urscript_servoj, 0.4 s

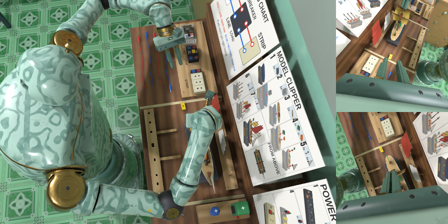R joints 74 17 -49 95 119 -129 -151, 510 -32 233, 6 36 -93, 99 -15 0, 3. L joints 61 66 -44 117 -100 83 -57, 457 215 237, 17 -64 -75, -97 -25 -1, 24. Torso joints 311. Base. Camera 372 -375 1225, 2 37 -93, 99 -14 -3
servoj([1.2877, 0.2990, -0.8478, 1.6563, 2.0713, -2.2471, -2.6315]) # right
rq_move(248) # right
servoj([1.0604, 1.1540, -0.7723, 2.0339, -1.7518, 1.4460, -0.9932]) # left
rq_move(200) # left
set_torso([0.311])
set_base([0.000, 0.000, 0.0000])

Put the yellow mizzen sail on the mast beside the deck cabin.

servoj([1.2488, 0.2975, -0.8428, 1.6637, 2.0302, -2.2327, -2.6553]) # right
rq_move(254) # right
set_base([0.000, 0.000, 0.0001])
